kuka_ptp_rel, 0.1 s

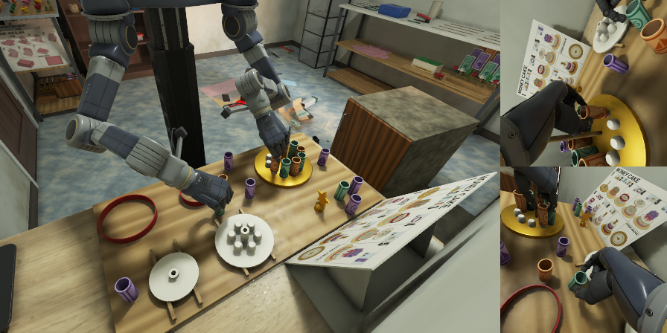R joints 37 52 -59 73 75 -74 -26, 550 -117 78, -17 20 -96, 64 76 4, 18, tips 15 24 124, 16 70 125, 6 43 73, -10 41 65, -21 39 59. L joints 28 38 -68 109 0 -95 22, 497 116 100, 14 35 -92, -96 27 -4, 12, tips 16 -28 124, 16 -65 125, 6 -45 63, -10 -43 56, -22 -42 51. Torso joints 521. Base. Camera 946 -282 607, -60 40 -69, 52 85 5

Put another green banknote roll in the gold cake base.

R: PTP_REL {A1 -0.05, A2 -0.09, A3 -0.03, A4 -0.06, A5 -0.07, A6 0.10, A7 -0.04}
R: GRIP(13.9)
R: SET_ring({ring_x 0.1, ring_y -0.2, ring_z 1.6})
L: PTP_REL {A1 0.33, A2 -0.50, A3 -0.37, A4 -0.24, A5 -0.41, A6 0.61, A7 -0.01}
L: GRIP(0.0)
L: SET_thumb({thumb_x -0.5, thumb_y 5.5, thumb_z 1.5})
L: SET_index({index_x -0.5, index_y -6.0, index_z 1.5})
